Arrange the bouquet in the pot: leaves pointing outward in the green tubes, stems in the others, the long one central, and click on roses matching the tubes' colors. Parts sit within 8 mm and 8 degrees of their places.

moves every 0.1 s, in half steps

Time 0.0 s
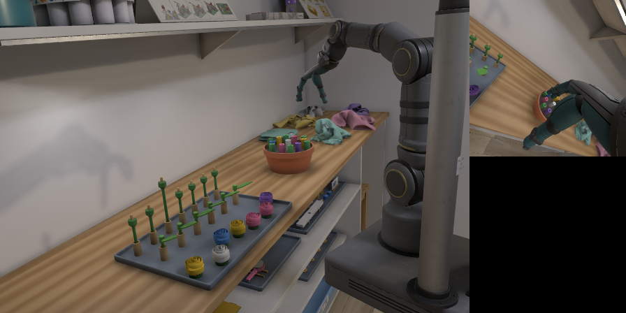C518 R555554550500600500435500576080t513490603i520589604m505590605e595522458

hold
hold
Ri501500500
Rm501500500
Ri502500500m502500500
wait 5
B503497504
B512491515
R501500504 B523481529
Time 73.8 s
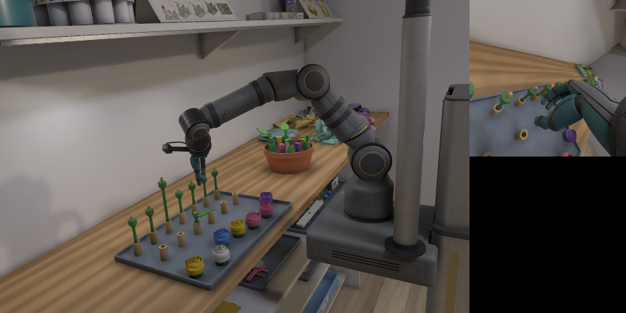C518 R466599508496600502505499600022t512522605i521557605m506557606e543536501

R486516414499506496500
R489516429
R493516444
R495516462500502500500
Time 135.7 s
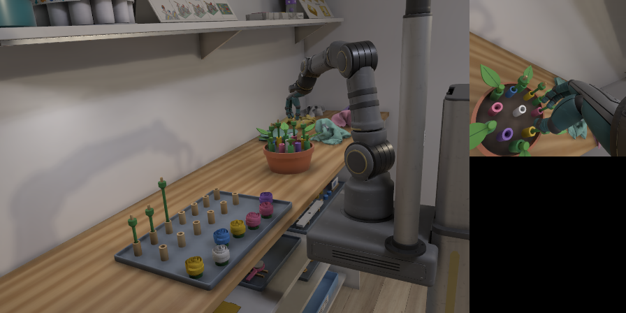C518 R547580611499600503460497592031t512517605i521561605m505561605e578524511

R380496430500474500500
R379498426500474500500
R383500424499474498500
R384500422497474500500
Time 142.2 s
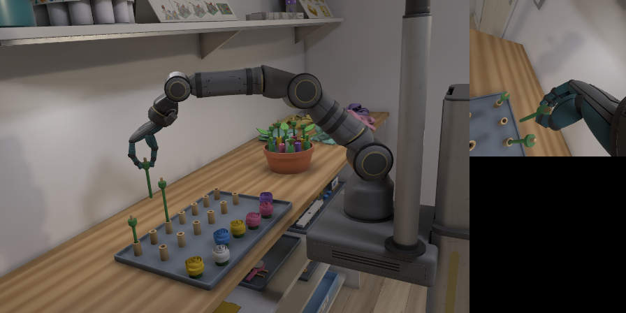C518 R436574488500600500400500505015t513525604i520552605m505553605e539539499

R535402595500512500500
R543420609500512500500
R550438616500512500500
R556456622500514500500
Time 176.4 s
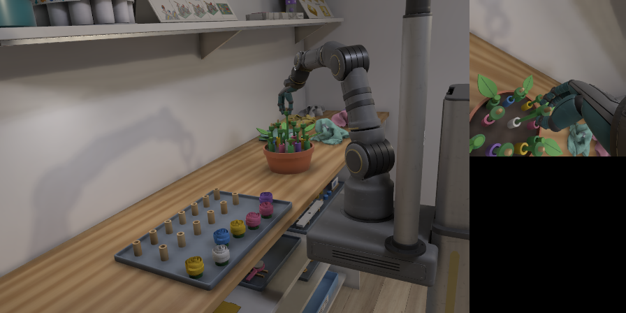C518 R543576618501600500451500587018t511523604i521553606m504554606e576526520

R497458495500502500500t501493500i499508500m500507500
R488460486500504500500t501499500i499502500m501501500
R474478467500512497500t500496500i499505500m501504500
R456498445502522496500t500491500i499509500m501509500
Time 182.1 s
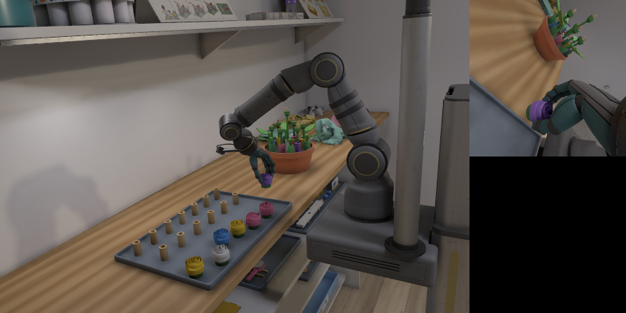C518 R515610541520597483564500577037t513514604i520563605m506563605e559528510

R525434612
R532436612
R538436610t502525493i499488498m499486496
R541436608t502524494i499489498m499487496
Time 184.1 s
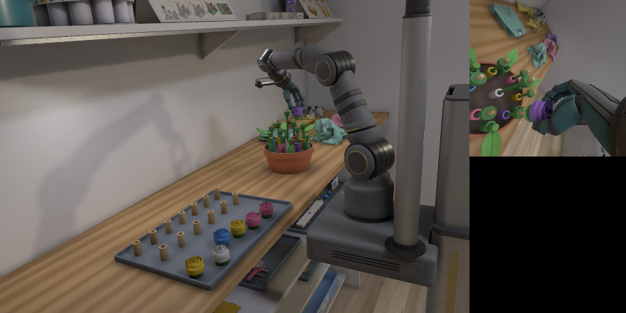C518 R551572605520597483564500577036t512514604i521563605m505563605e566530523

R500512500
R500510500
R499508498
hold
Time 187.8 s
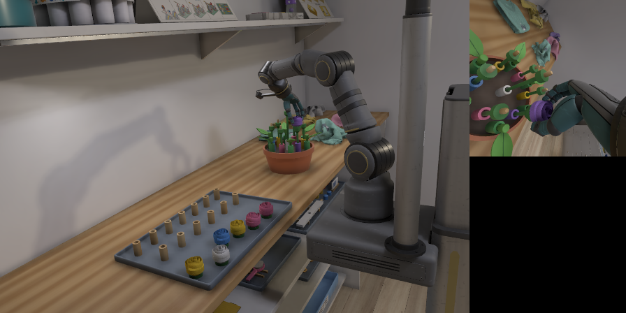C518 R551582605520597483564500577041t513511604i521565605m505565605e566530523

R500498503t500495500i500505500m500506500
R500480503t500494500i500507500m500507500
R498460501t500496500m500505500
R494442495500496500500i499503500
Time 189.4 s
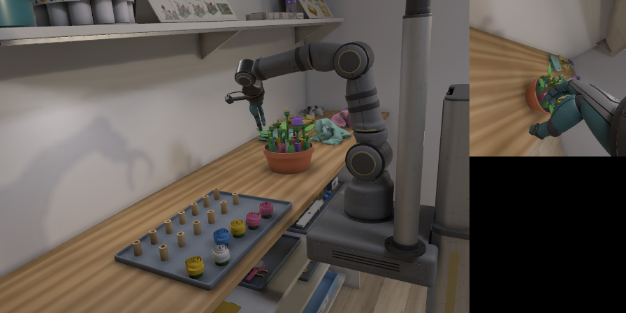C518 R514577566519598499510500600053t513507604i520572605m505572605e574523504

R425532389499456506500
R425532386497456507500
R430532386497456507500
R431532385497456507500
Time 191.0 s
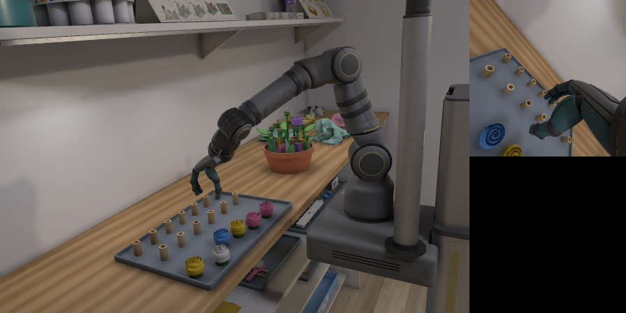C518 R473599482503600505417500556053t513507604i520572605m505572605e562526498

R472532370492456503500
R476530375492458503500
R480526382494460502500
R484526394494464502500
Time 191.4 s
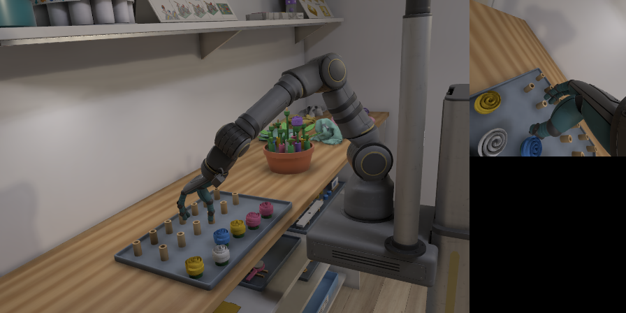C518 R468605459501600502406500534053t513507604i520572605m505572605e553530496

R487524409494468502500
R490524426497476502500
R494520443497484502500
R497520461498492501500
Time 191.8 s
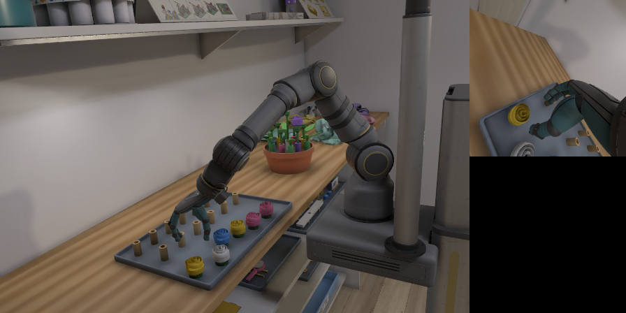C518 R466609446500600501402500519053t513507604i520572605m505572605e546534493

R498516477
R498516490
R500514497
R500512500
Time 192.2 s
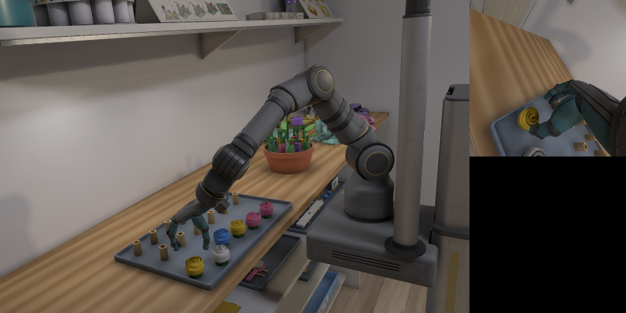C518 R466612441500600500401500517053t513507604i520572605m505572605e544536491

R501510502
R500508503
R500506503
R500504503
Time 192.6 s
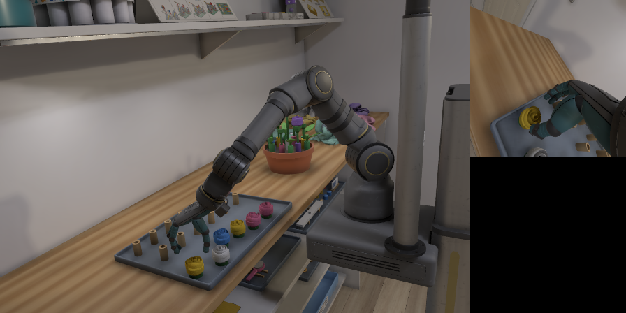C518 R466614441500600500401500517053t513507604i520572605m505572605e544536491

R501504502
hold
hold
hold
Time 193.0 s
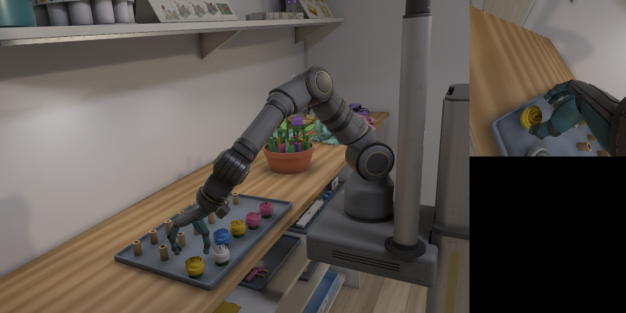C518 R466615441500600500401500517053t513507604i520572605m505572605e544536491

R501510504
R501522504
R501534504
R500536503
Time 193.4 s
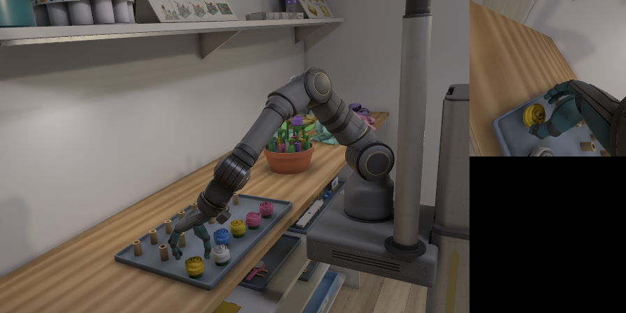C518 R466619442500600500401500517053t513507604i520572605m505572605e543537490

R500532503
R501526504t500503500i500497500m500497500
R501516504t500505500i500495500m500495500
R501508502i500495500m500495500
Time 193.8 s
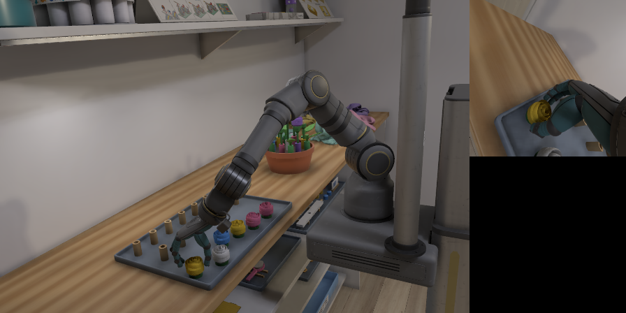C518 R466623442500600500401500517046t513510604i520569605m505568605e541539489

Rt499505500i500495500m500495500
Rt499504500i500495500m500495500
Rt500504500i500495500m500495500
Rt500501500i500499500m500499500
Rt501513498i500495499m500495498
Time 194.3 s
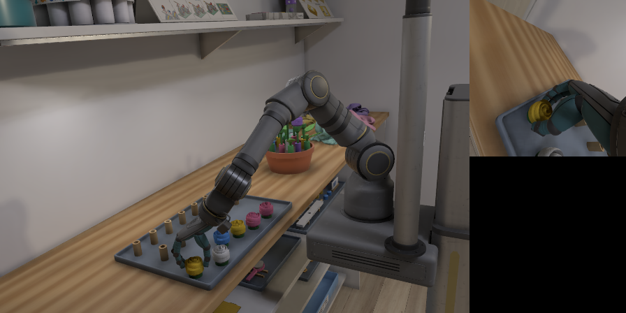C518 R466623442500600500401500517040t513512605i520564605m505564605e541539489

Rt502525494i499489498m500490497
Rt503533490i498485496m499485495
hold
Rt503532490i498483496m499483495
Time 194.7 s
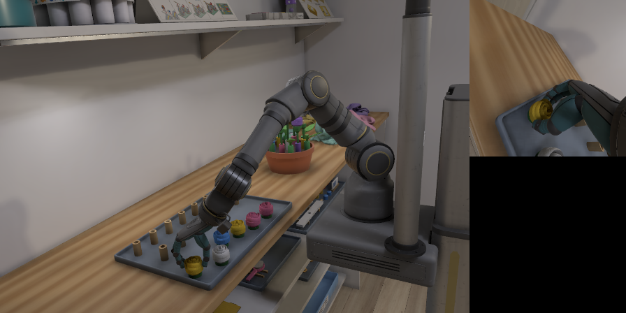C518 R466623442500600500401500517036t513515604i519564605m505564605e541539489

R500496503m500483495
R502482506
R502466513
R504452541500504500500
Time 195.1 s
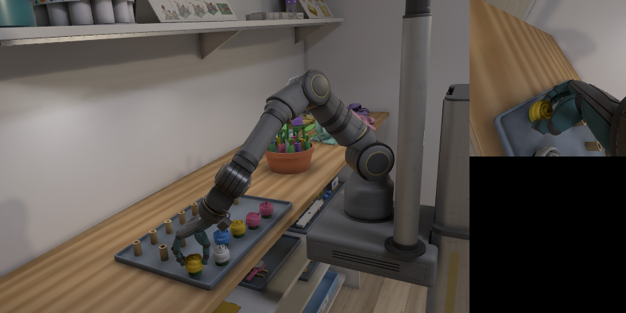C518 R466621442500600500401500517036t513514604i519563605m505563605e542538490

R506446571500508500500
R512446604500514500500
R518450619500518500500
R523454630500520500500
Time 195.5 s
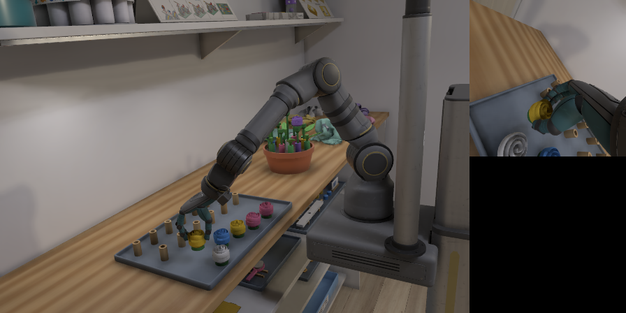C518 R468612457500600500403500523036t513514604i519563605m505563605e551531496

R524458632500520500500
R527458635502520499500
R528460634502520499500
R532460632500520497500
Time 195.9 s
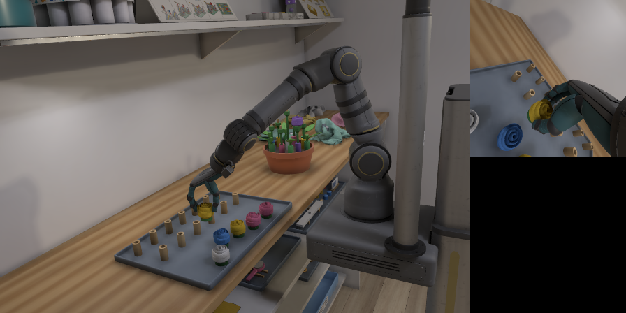C518 R472605480500600500406500535036t513514604i519563605m505563605e565525499

R534460632499520498500
R538458630500520500500
R540458631500520500500t502533489
R544458628502520499500
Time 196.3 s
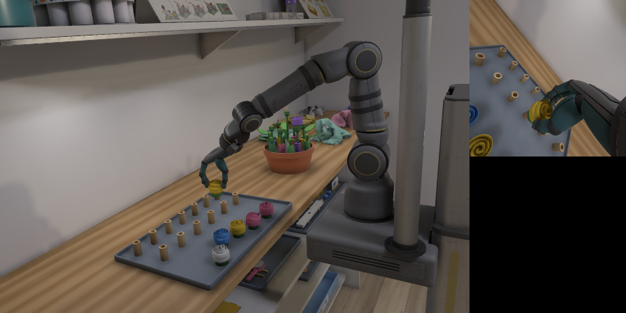C518 R479598502500600500411500546036t513514604i519563605m505563605e577523497

R545458627502520499500
R548458628502520499500
R551458625502520499500
R556458625500520500500
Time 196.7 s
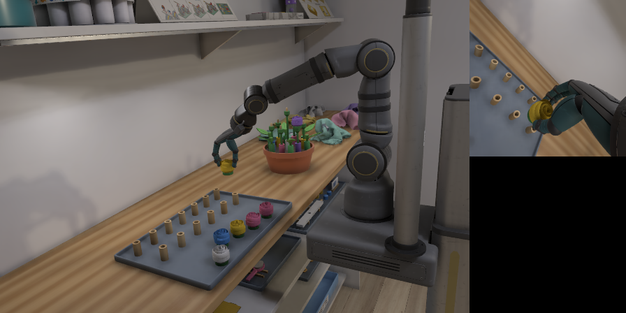C518 R487591524500600500417500556036t512514604i519563605m505563605e584523495

R556458622500520500500
R561458621500520500500
R562458620502520499500
R566458618502520499500
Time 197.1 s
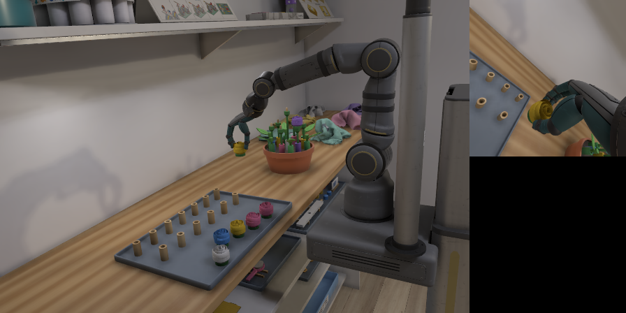C518 R498584545500600500424500565036t512514604i520563605m505563605e588523494

R567458617502520499500
R570460614502520499500
R573460615500520500500
R577460612500520500500
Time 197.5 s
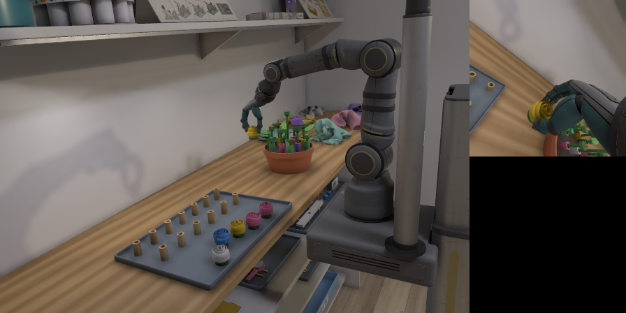C518 R508577562500600500431500573036t512514604i520563605m505563605e588523496

R578458611500520500500
R580460607502522499500
R582460606502522499500
R585460604502520499500
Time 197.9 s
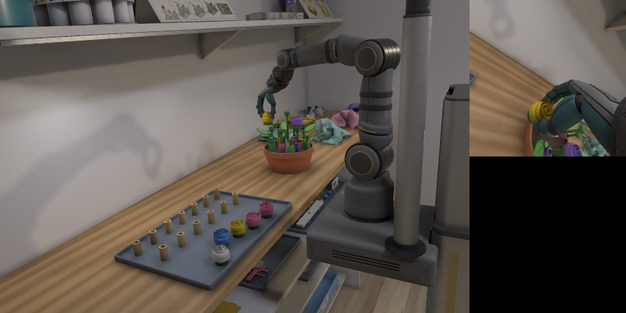C518 R524569583500600500442500582036t512514604i520563605m505563605e586523499

R587460603502520499500
R591464602502520499500
R592470599502520499500
R592480597500520500500
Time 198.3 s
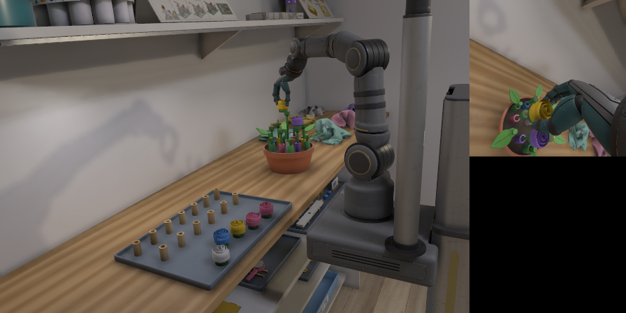C518 R540563600500600500452500588036t512514604i520563605m505563605e582523505

R589492589500518500500
R580508579500516500500
R566524563502514499500
R548536544502510499500
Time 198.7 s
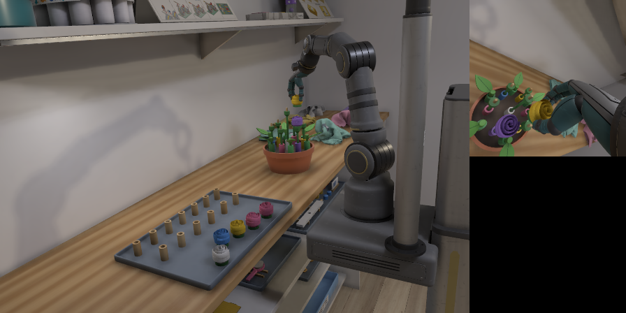C518 R554563614501600500461500592036t512514604i520563605m505563605e577524514

R532542529502508499500
R518540515
R507532507
R500522503
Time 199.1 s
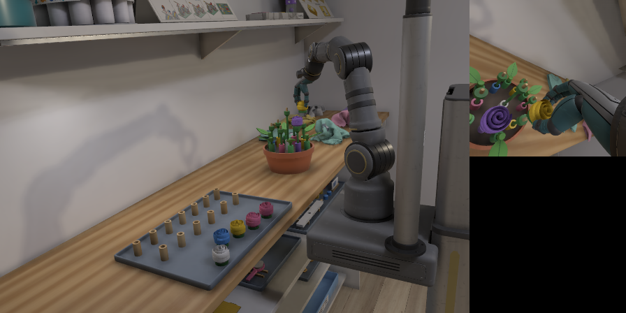C518 R559570618501600500465500593036t512514604i520563605m505563605e577525516

R498518501
R498514501
R498512501
R500508500
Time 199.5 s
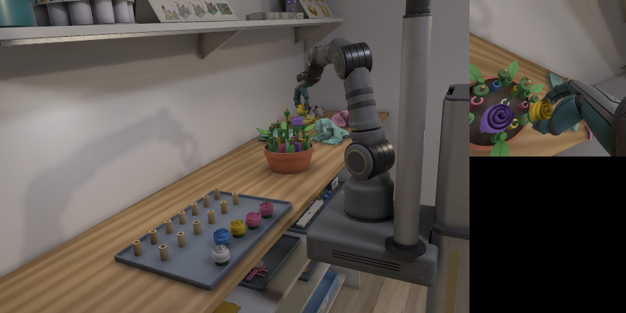C518 R559573618501600501465500594036t512514604i520563605m505563605e577525516

R500508500
hold
R498504501
hold
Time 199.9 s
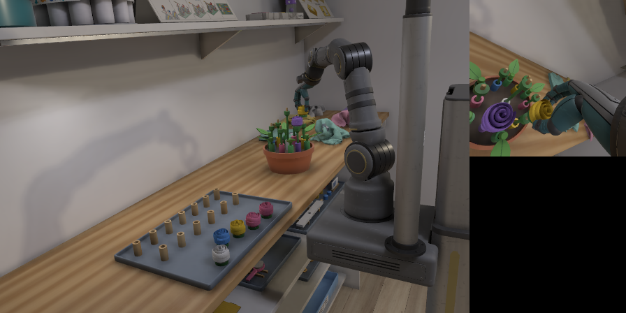C518 R559574618501600500465500594036t512514604i520563605m505563605e577525516

hold
hold
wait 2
R500506500500500503500
R502514499
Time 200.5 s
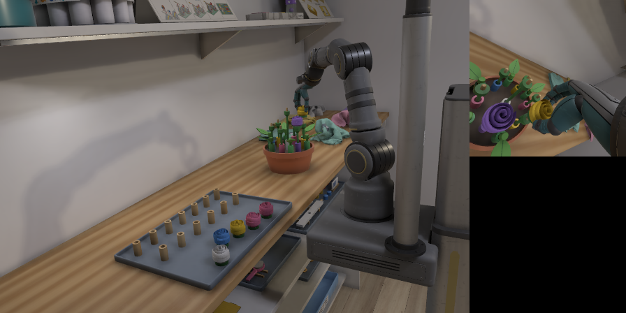C518 R559575618500600500465500594036t512514604i520563605m505563605e577525516

R502522499
R500526500
R500524500
R500524500
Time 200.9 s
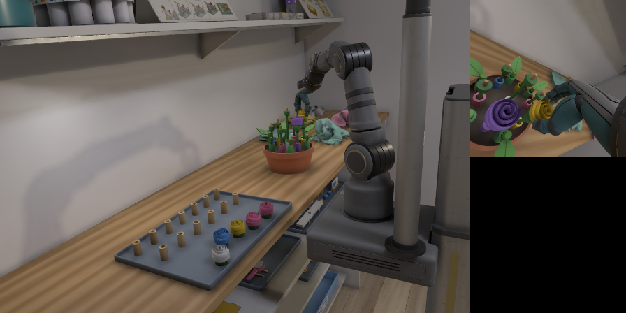C518 R559579617500600500465500594036t512514604i520563605m505563605e577525516

R500524500
R498524501
R498522501
R498518501
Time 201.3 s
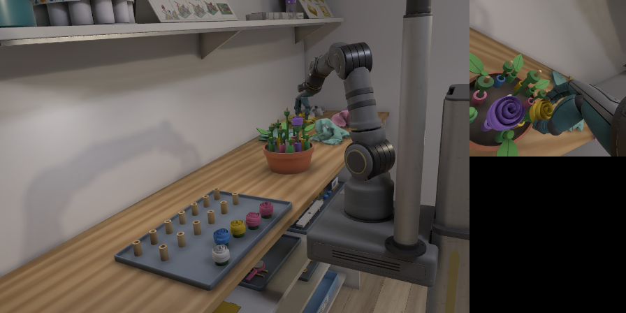C518 R559581618499600501465499594036t512515604i519563605m505563605e577525516

R498518501
R498516501
R498508501
R498500501
R498492501
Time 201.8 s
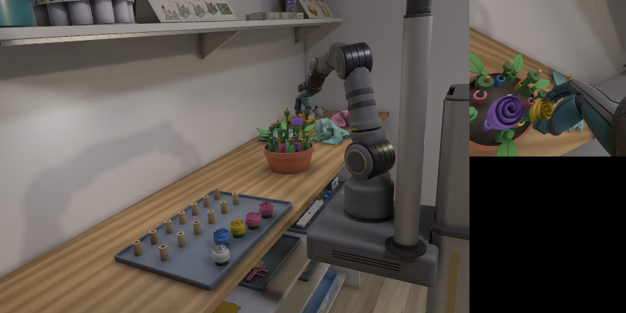C518 R559581617500600501465499594036t512515604i520563605m505563605e577525516

R498486501
R498486501
hold
hold
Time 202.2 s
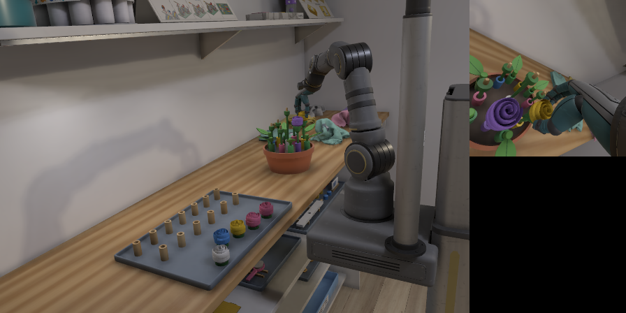C518 R559580617500600500465500594036t512515604i520563605m505564605e577525516

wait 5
R498500501
hold
hold
R498504501
R498510501t502525494i499487498m500487496
R498512501t500509499i500496500m500495499
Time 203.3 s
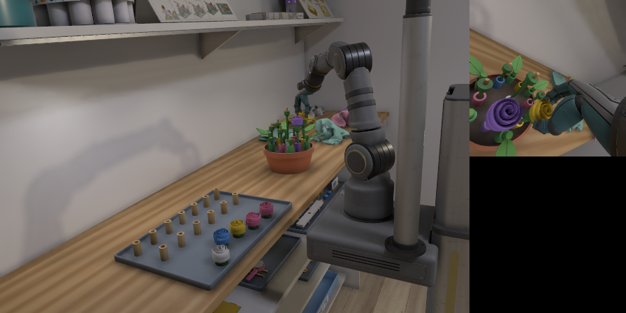C518 R559580618500600500465500594036t512514604i520563605m505564605e577525516

Rt500499500i500501500m500501500
R500504500t500499500
Rt500499500i500502500m500502500
Rt500499500i500502500m500502500
R498498501t500494500i500506500m500506500
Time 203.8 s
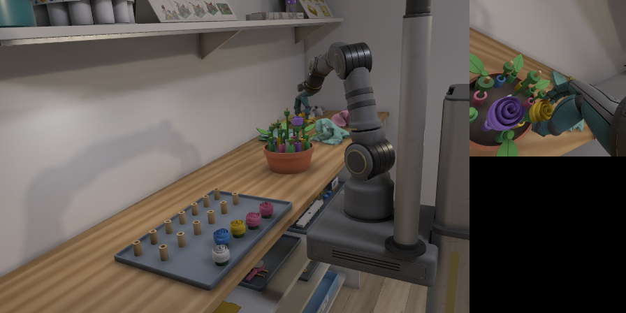C518 R559581617500600500465500593042t512511605i520566605m505566605e577525516

R498482501t501493500i500508500m500508500
R497462500t501495500i500505500m500505500
R494438495500502500500t501499500
R486424488
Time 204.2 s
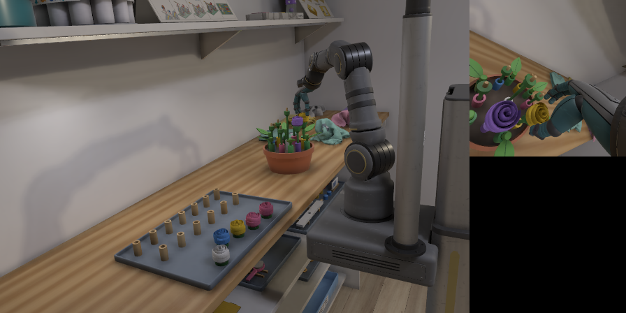C518 R558576617500600500465500594054t513506605i520572605m505573605e577525516

R469428470500504497500
R451442451501506494500
R432468431503508493500
R420492414503508493500
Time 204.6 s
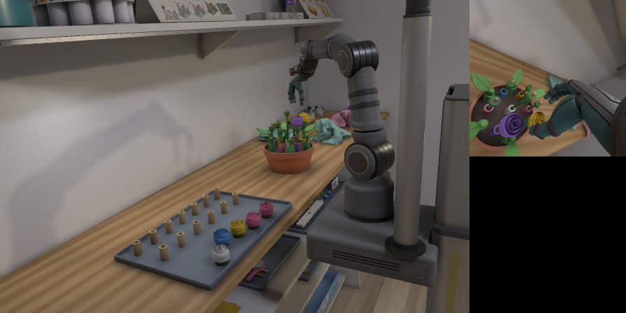C518 R551566610502600501468500595053t513506605i520572605m505573605e579523510

R416512405503508493500
R415526401501508494500
R420534400501510494500
R423540398501510494500
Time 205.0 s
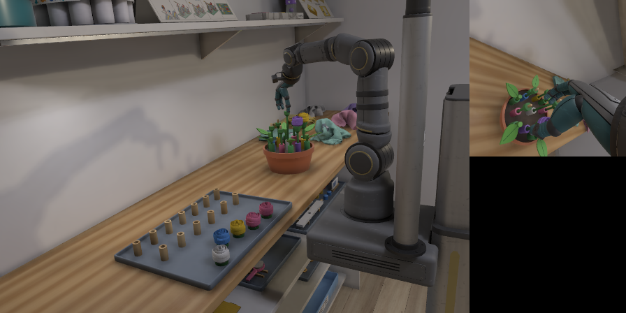C518 R537569593506600502473499596053t513506605i520572605m505573605e585523501

R428544397500510493500
R432548396500510493500
R435548394500510493500
R440548393501510494500
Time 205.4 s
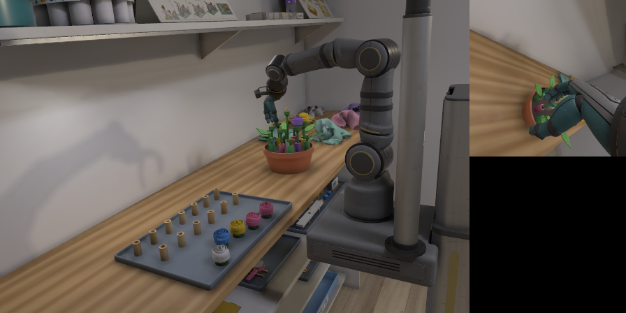C518 R525577575510599503478500598053t513506605i520572605m505573605e587523497

R443548391501510494500
R445548390501508494500
R448548388500508493500
R451548385500508493500
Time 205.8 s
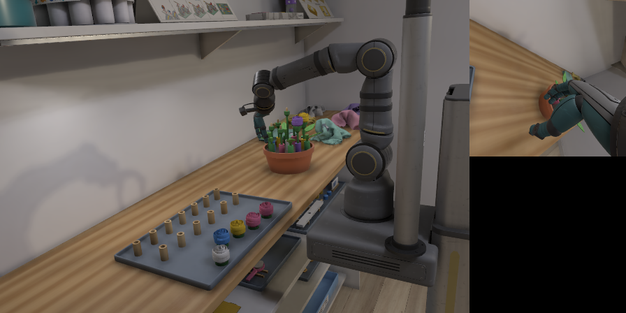C518 R515585556514599503483499599053t513506605i520572605m505573605e585523496

R458548385500510493500
R460548384500510493500
R464548383498510494500
R468548381498510494500
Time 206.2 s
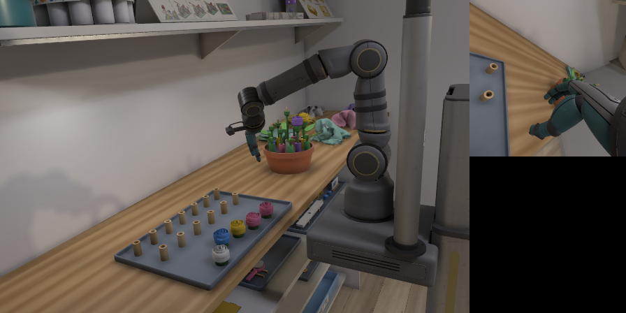C518 R508593536519598503489499599053t513506605i520572605m505573605e579523498

R472546380498510494500
R475546381500508493500
R479544387500508493500
R484542394498508494500
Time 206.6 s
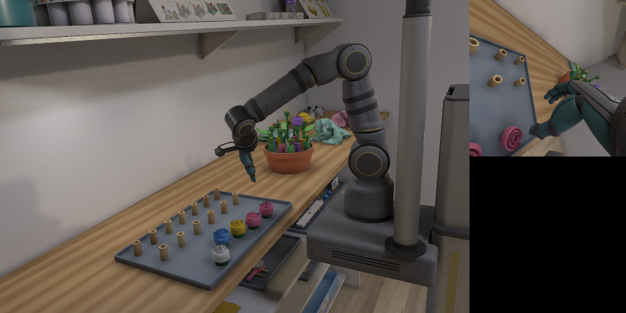C518 R503601515523597502494499600053t513506605i520572605m505573605e568524500

R488538406498508494500
R491534418
R493530434499504496500
R496528449499504498500e461516500
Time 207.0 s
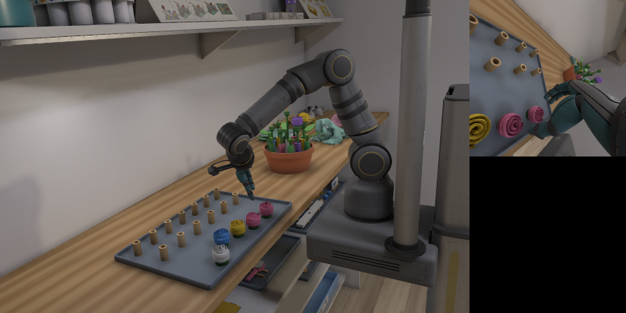C518 R502608499526597501498500600053t513506605i520572605m505573605e558527499

R497524465
R501520480
R499516491
R500514497
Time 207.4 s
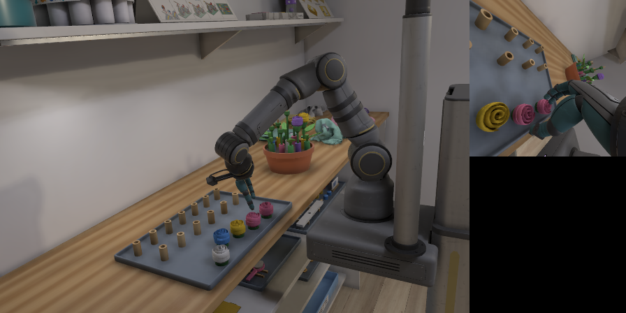C518 R501612494526597500500500600053t513506605i520572605m505573605e554529499

R500512503
R500510503
R500508503
R501506502
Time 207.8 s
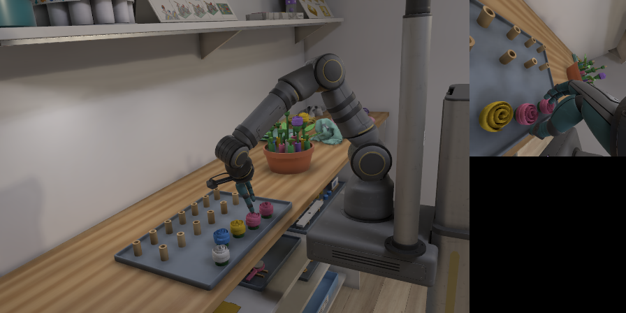C518 R501613494526597500500500600053t513506605i520572605m505573605e553530499

R501506502
hold
hold
hold
hold
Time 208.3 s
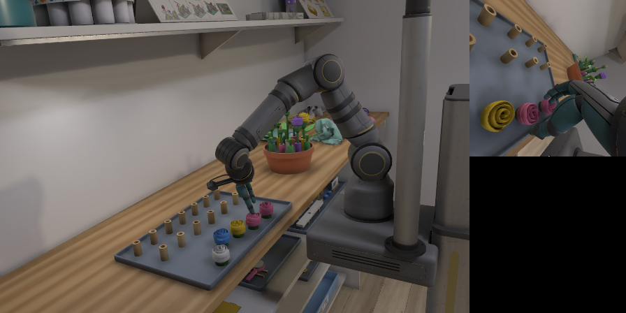C518 R501615494526597500500500600053t513506605i520572605m505573605e553530499

hold
hold
R502498503
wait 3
R500512503
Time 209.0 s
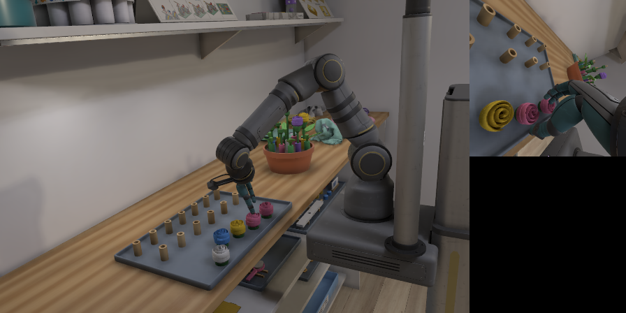C518 R501614494526597500500500600053t513506605i520572605m505573605e553530499

R501524504
R501534504
R501536502
R501534502
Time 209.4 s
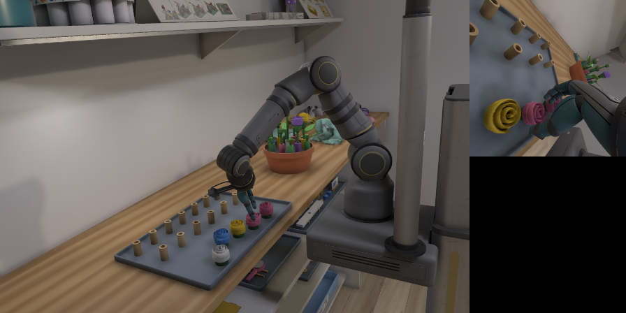C518 R502620495526597500500500600053t513506605i520572605m505573605e551531500

R501526502t500503500i500498500m500497500
R500518503t500505500i500495500m500495500
Rm500495500
Rt500504500i500495500m500495500
